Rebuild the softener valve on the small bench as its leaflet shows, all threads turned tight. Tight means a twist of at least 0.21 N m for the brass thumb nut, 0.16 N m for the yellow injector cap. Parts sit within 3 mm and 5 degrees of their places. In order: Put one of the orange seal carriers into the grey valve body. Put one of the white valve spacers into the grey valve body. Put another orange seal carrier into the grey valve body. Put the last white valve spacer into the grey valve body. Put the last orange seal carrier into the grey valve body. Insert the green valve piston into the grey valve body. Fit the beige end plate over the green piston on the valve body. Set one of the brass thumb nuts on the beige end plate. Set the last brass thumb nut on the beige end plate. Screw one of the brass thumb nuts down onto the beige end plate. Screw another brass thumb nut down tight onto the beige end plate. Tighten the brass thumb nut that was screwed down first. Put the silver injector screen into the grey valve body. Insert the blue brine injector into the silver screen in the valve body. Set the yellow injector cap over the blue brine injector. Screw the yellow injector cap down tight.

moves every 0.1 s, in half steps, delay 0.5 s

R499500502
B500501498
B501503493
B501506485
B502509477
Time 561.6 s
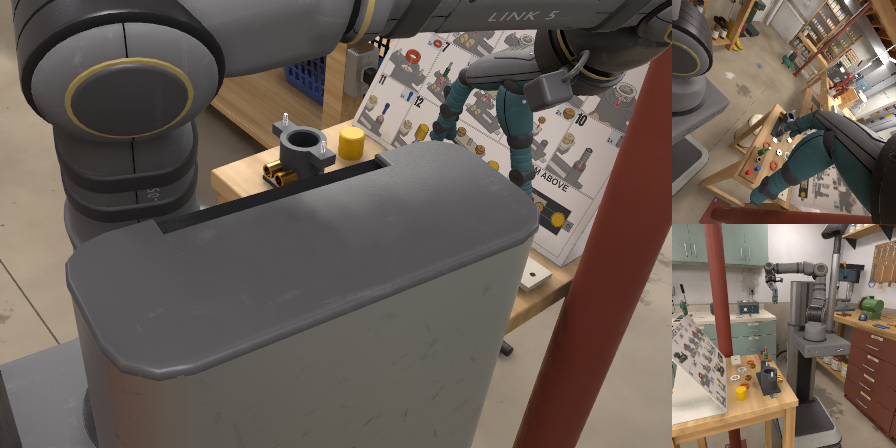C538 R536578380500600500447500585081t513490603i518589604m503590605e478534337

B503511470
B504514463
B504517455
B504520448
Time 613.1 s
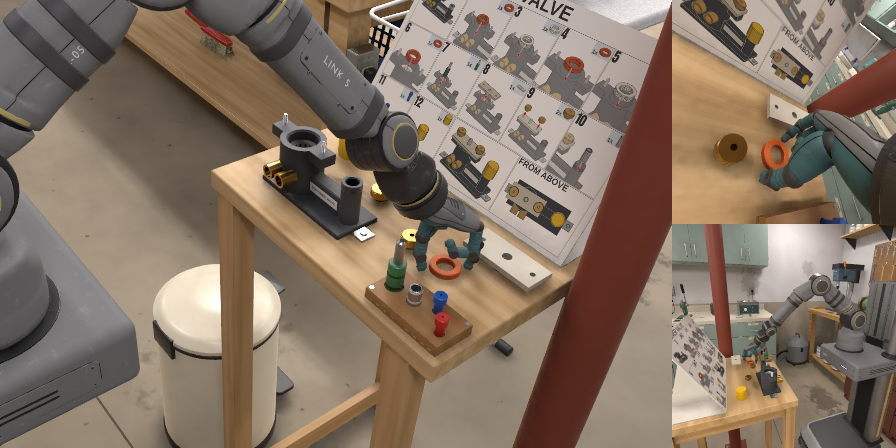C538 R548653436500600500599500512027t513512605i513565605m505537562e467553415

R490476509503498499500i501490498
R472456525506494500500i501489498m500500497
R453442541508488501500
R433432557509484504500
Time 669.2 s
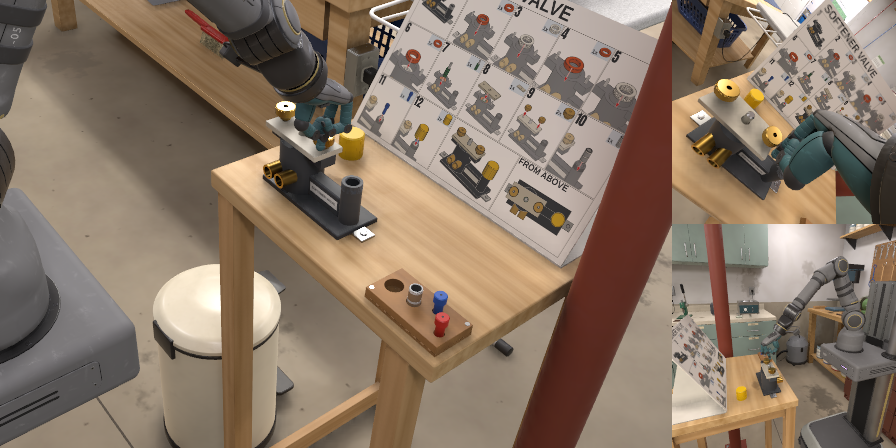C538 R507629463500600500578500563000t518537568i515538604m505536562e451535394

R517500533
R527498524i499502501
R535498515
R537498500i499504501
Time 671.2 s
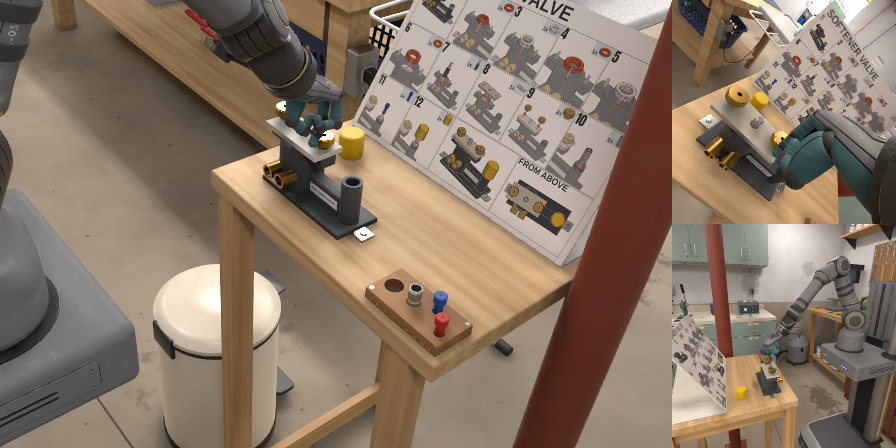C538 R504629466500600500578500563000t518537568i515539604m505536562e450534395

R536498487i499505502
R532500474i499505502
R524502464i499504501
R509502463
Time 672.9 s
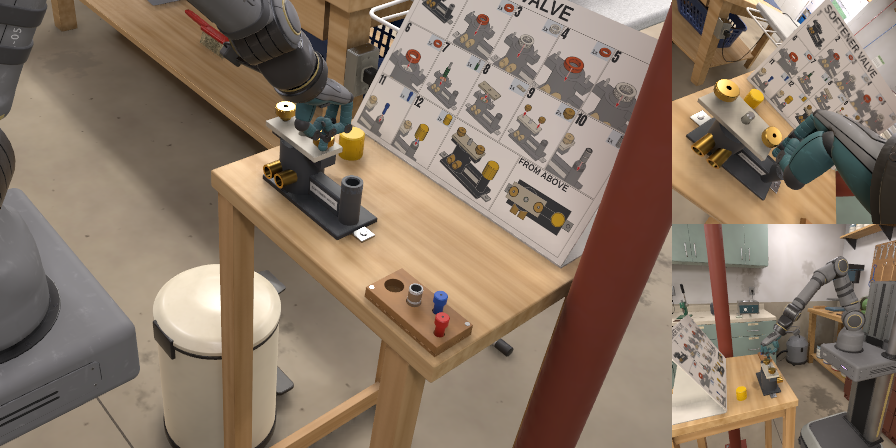C538 R507629463500600500578500563000t518537568i514540605m505536562e451535394

R473500517
R472500532e497502512
R486500540
R503500540
R518500536
R529500525i500502501
R536500513i499505502
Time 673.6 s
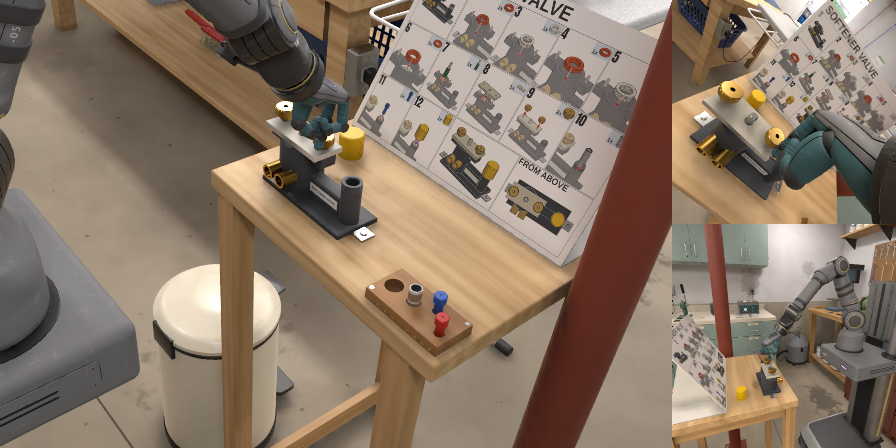C538 R505629464500600500578501563000t518537568i515539604m505536562e450534395

R536500498i499506502
R534498486i499505502
R530500476i499505501
R520500467
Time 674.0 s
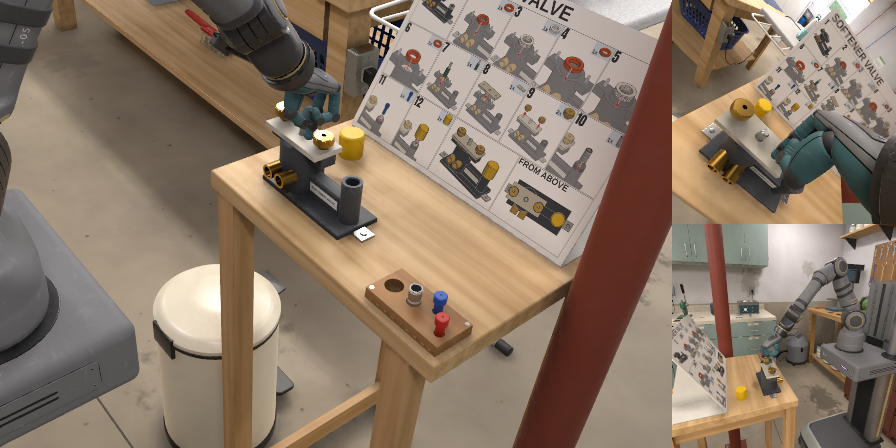C538 R504629471499600500578501563000t518537568i515536603m505536562e454537398

R508500464
R496500462
R483500463
R469500470i500498500
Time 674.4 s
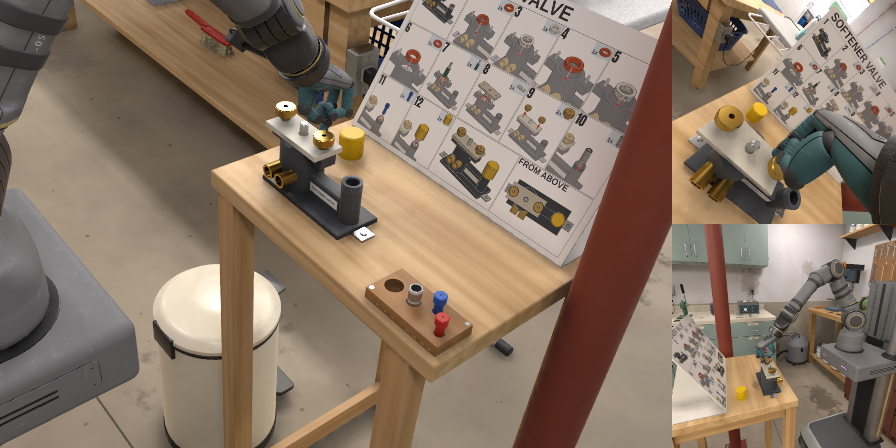C538 R509629472500600500578500563000t518537568i514542605m505536562e457538397

R456500490
R449500518i500497499
R461500547
R486500566i500498499
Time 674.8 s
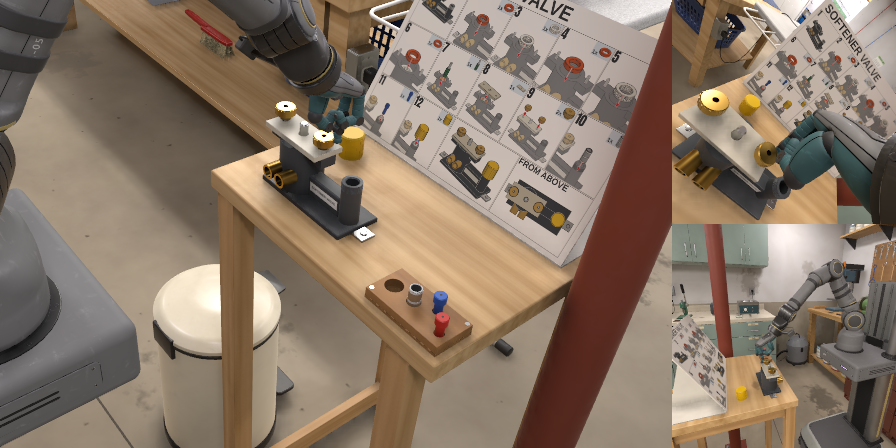C538 R511629466500600500578500563000t518537568i514544606m505536562e455537395

R524502558
R549502538i500501500
R548500509i500500501
R533498483
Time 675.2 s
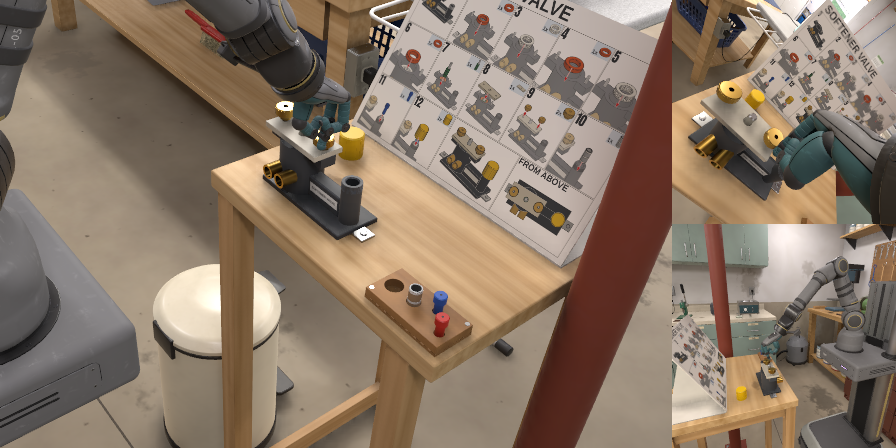C538 R505629464500600500578500563000t518537568i514540605m505536562e451535395

R517498470i500500501
R512498466
R509500469
R504500469i499500500
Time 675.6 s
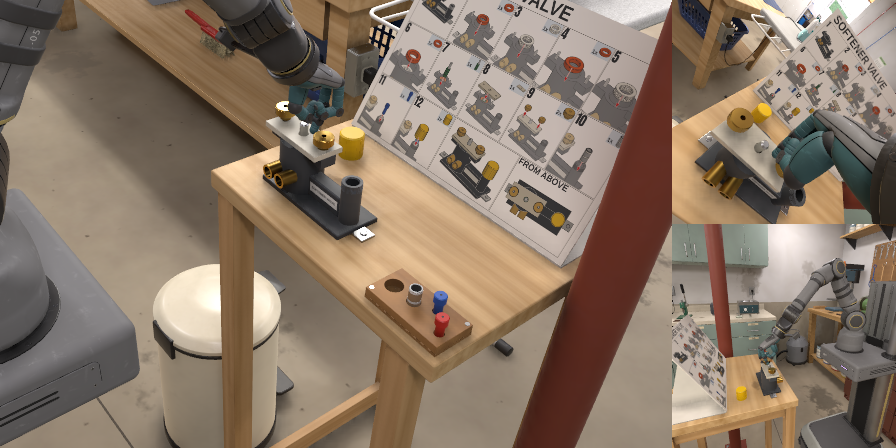C538 R506629474499600499578501563000t518537568i515539604m505536562e455538399

R494500472i500497499
R489500474
R481500473e482488486
R472500478i501495499
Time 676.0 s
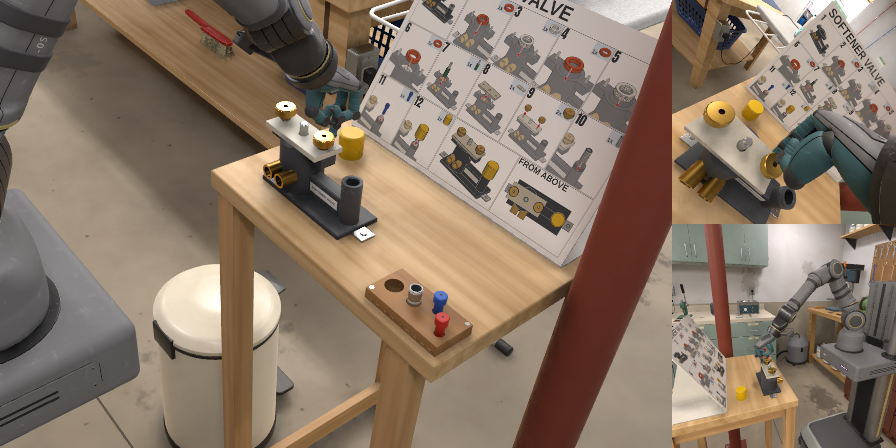C538 R510629471500600500578500563000t518537568i514543605m505536562e457538398

R460498496i501494498
R452498521
R465500548i501495498
R489500563
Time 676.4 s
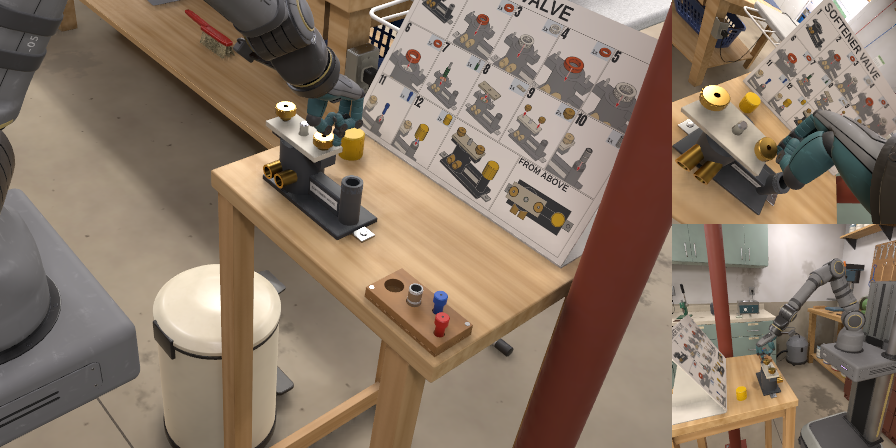C538 R510629466500600500578500563000t518537568i514545606m505536562e454536395

R526500556i500499500
R548500540i500501501
R548500509i499503501
R533500483
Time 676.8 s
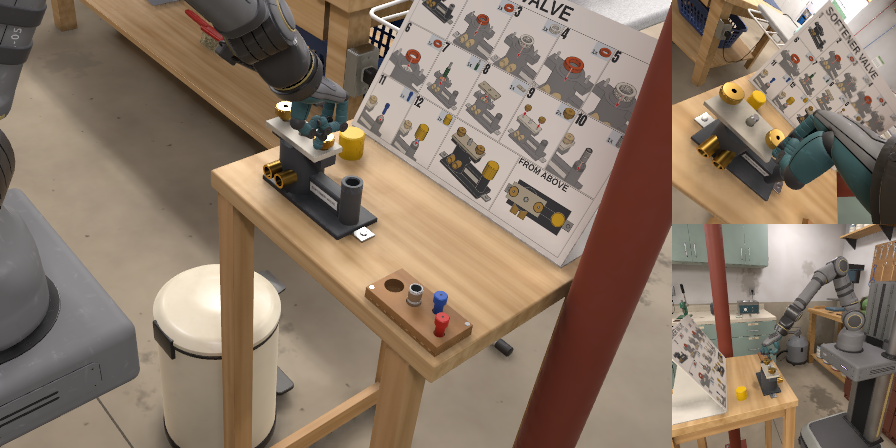C538 R504629466500600500578500563000t518537568i515538604m505536562e450535396

R518498468
R512498466
R509500467
R505500467i500499500
